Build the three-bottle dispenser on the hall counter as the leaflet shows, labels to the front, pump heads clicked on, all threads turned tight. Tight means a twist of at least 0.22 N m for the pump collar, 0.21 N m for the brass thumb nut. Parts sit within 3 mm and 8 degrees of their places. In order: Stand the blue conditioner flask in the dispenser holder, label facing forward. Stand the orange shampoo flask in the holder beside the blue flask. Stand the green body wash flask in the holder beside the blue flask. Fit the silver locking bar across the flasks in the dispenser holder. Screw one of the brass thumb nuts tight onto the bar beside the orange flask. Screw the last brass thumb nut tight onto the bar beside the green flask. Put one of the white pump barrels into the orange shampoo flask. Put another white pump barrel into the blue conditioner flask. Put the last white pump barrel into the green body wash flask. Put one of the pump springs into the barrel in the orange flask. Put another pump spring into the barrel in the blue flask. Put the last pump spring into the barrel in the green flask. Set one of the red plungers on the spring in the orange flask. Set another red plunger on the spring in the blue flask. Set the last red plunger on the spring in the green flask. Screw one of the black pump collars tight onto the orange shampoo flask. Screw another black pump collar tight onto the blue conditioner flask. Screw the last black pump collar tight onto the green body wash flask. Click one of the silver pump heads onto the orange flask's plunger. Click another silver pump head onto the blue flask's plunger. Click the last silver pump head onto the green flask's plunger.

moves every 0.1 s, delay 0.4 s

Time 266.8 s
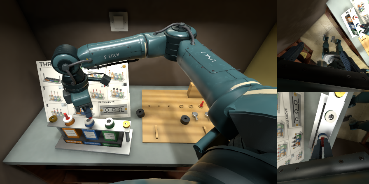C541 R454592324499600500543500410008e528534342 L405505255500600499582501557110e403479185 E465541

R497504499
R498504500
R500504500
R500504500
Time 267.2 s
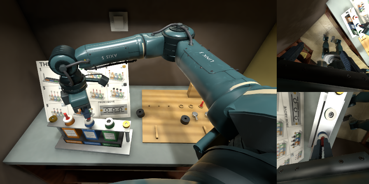C541 R452593323499600500544500410008e526534341 L405505255500600499582501557110e403479185 E465541

R500504500
R500505500
R500506500
R500506500
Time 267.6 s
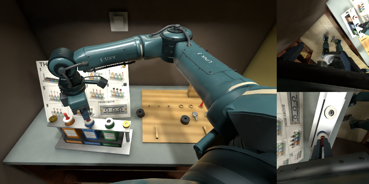C541 R452594323499600500544500410008e525535341 L405505255500600499582501557110e403479185 E465541

R500506500
R500506500
R500505500
R500500500
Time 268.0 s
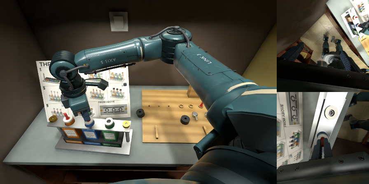C541 R451597323499600500543500410008e525536341 L405505255500600499582501557110e403479185 E465541

hold
hold
hold
hold
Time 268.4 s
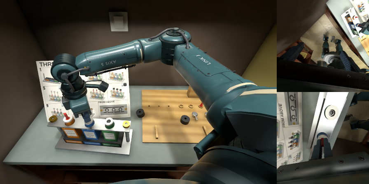C541 R451598323499600500543500410008e525537342 L405505255499600500582501557110e403479185 E465541

hold
R500500500500500500512
hold
hold
hold
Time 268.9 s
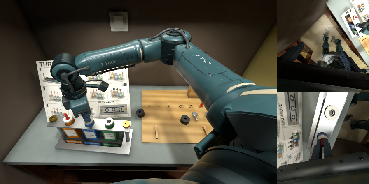C541 R451598323499600500543500410008e525537341 L405505255500600499582501557110e403479185 E465541

hold
hold
R500486500
R503472501
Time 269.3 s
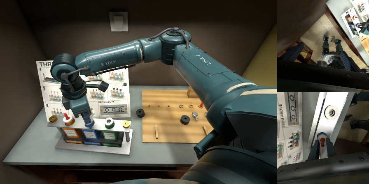C541 R451598323499600500544500410020e525537341 L405505255500600499582501557110e403479185 E465541

R519470507
R537480514
R552495520
R559507521
R561514522
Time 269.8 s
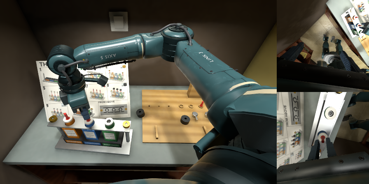C541 R452591323499600500544500410020e526534341 L405505255500600499582501557110e403479185 E465541

R561515522
R561516522
R562516522e559506481
R561516522e556504476
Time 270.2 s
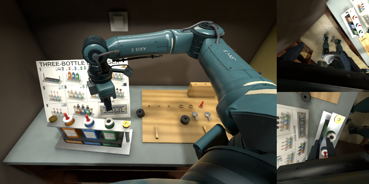C541 R477590333498600500544501410020e553535343 L405505255500600499582501557110e403479185 E465541

R560515522
R560515521
R561515522
R561515522500500499500
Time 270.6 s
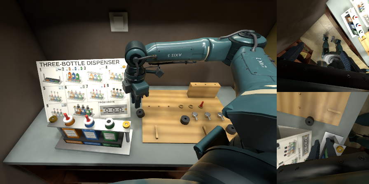C541 R499597341499600500544501410020e573538338 L405505255500600499582501557110e403479185 E465541

R562516523
R561516522
R561515522
R560515522
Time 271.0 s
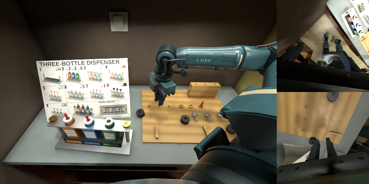C541 R528603351498600500543501410020e598540321 L405505255500600500582501557110e403479185 E465541

R560515522
R559515521499500499500
R559515521e506503489 Le500500500
R552513519
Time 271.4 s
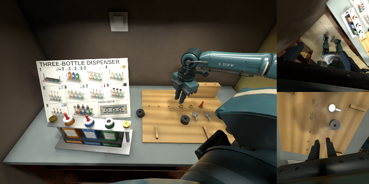C541 R550609360499600500543501410020e606540312 L405505255500600500582501557110e403479185 E465541

R543512516
R530512511
R519511507
R509506504
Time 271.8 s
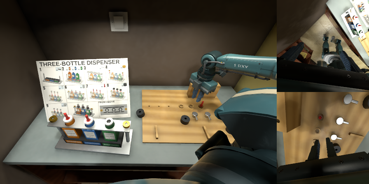C541 R577616370499600500543500410020e610541305 L405505255500600500582501557110e403479185 E465541

hold
hold
hold
hold
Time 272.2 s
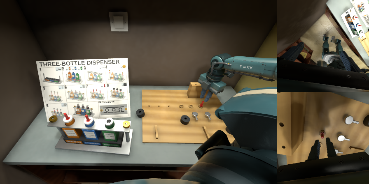C541 R586620373499600500543500410020e610541305 L405505255500600500582501557110e403479185 E465541

R500512501
R500523501
R500526501
R499519500
R500511500
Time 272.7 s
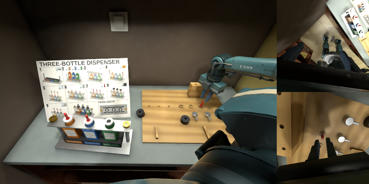C541 R586621373499600500543500410020e610541306 L405505255500600500582501557110e403479185 E465541

hold
hold
R500500500500500500487
hold
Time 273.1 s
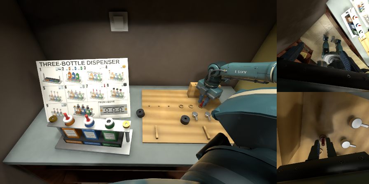C541 R586630373499600500543500410020e608541309 L405505255500600499582501557110e403479185 E465541

hold
hold
hold
hold
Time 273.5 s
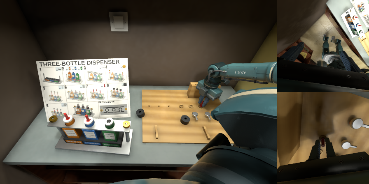C541 R586630373499600500543500410012e608541309 L405505255500600499582501557110e403479185 E465541

R493487497
R484476493
R466471486
R452474479
R443477476
R441480474
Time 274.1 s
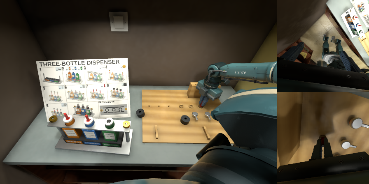C541 R584627373499600500543500410008e609541307 L405505255500600499582501557110e403479185 E465541

R441481474500500501500
R441481474
R441480474
R441480474500500500500
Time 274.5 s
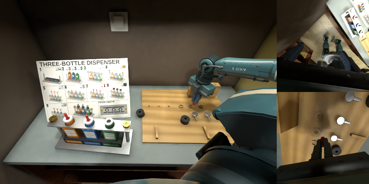C541 R565616364500600500543500410008e609540307 L405505255500600499582501557110e403479185 E465541

R440480474
R441480475e468496533 Le500500500
R440480474e462493535
R442479475e457491534
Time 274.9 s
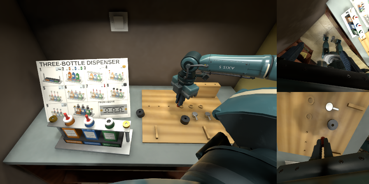C541 R540608353499600500543501410008e603541315 L405505255499600499582501557110e403479185 E465541

R441481473e450493533
R440481473500500501500e445492530
R439483474e440489526
R441485475
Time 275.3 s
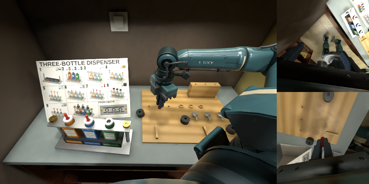C541 R516600342500600500544500410008e588538330 L405505255499600499582501557110e403479185 E465541

R448491477
R456496480
R469503486
R480507492
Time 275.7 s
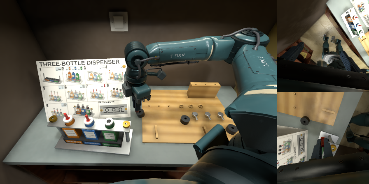C541 R491592331499600500544501410008e563534341 L405504255499600499582501557110e403479185 E465541

R491506496
hold
hold
hold
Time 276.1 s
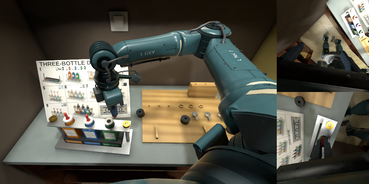C541 R476590324500600500544500410008e549534343 L405504255500600499582501557110e404479185 E465541

hold
R499501500
R497502499
R495502499
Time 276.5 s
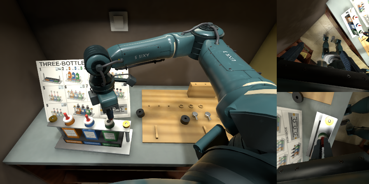C541 R473592323499600500544500410008e547534343 L405504255500600499582501557110e403479185 E465541

R494502499
R495503499
R497504499
R499504499
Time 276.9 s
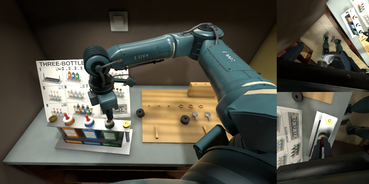C541 R472593322499600500544500410008e546535343 L405504255500600499582501557110e403479185 E465541

R500504500
R500504500
R500504500
R500505500
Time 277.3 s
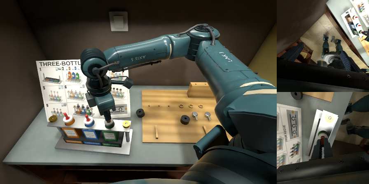C541 R471594322499600500544500410008e544535343 L405504255500600499582501557110e403479185 E465541

R500506500
R500506500
R500506500
R500506500
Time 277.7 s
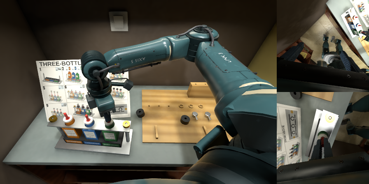C541 R471595322499600500544500410008e544536343 L405504255500600499582501557110e403479185 E465541

R500500500
hold
hold
hold
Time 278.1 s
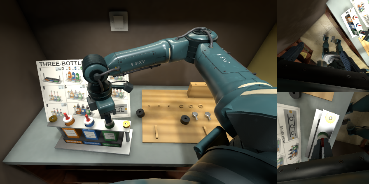C541 R471598322499600500544501410008e544537344 L405504255500600500582501557110e403479185 E465541

hold
hold
R500500500500500500512
hold
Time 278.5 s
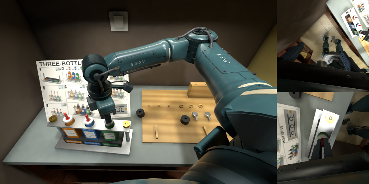C541 R471598322499600500544500410008e544537344 L405504255500600499582501557110e403479185 E465541

hold
hold
hold
hold
R501486500
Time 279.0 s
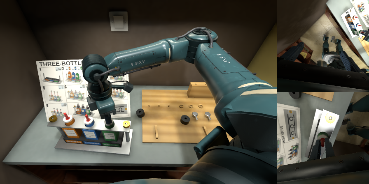C541 R471598322499600500544500410019e544537344 L405504255500600499582501557110e403479185 E465541

R502473502500498500500
R507467509500488498500
R513474516500476496535
R518493523500468494500
R522511527500464493500
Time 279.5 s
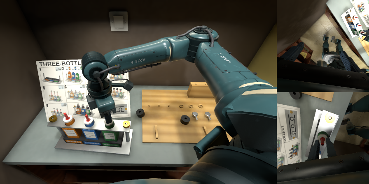C541 R471594322499600500544500410020e544536343 L405504255500600499582501557110e403479185 E465541

R522523527501462492500
R522526528502461493500
R522527528503462494500
R521527529504461494500e515505498
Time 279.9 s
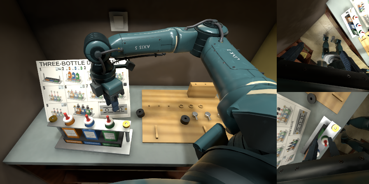C541 R478588331506600501576496436040e549533343 L405504255500600499582501557110e403479185 E465541

R520527528504461494500
R520527529505462495500
R520529529506462496500
R519530528506462497500
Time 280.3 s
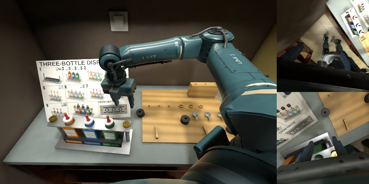C541 R487599343512599511598490485055e556537343 L405504255500600500582501557110e403479185 E465541

R516532525505466498500
R513531520505472499500
R508527512503483499500
R503521505502492500500
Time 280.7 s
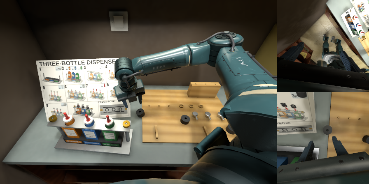C541 R494609353509597523594484531055e562539341 L405504255500600499582501557110e403479185 E465541

R500512501
hold
hold
hold
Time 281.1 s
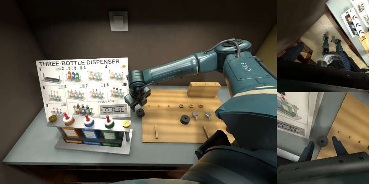C541 R499622361502595530578480560055e569544339 L405504255500600499582501557110e403479185 E465541

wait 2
R503509497500498500500
R505519495500496499500
R506522497
R504518500500498500500
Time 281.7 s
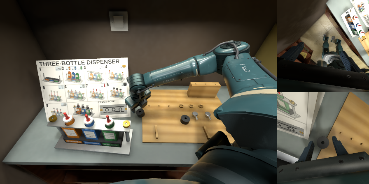C541 R499623361501595531578480560055e569545339 L405504255500600499582501557110e403479185 E465541

R502511501
hold
hold
hold
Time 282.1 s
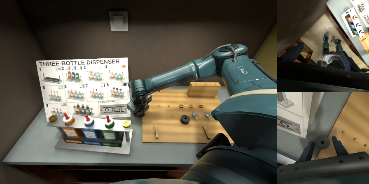C541 R501630360501595531575479562055e569547339 L405504255500600499582501557110e403479185 E465541

R500501500
R500502500
R500503500
R500503500
R501504500
R501504501
